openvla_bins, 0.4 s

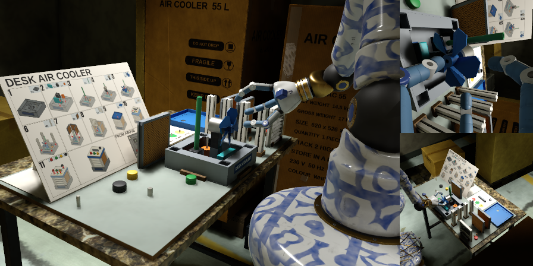R 127 -61 974, -88 32 35, -10 -84 53, 65, tips 0 -41 147, 35 21 147, -35 20 146. Base. Camera 437, 6 -95 -32

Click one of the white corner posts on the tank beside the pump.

131 116 144 79 128 58 117 128 128 128 128 128 128 128 128 128 128 128 128
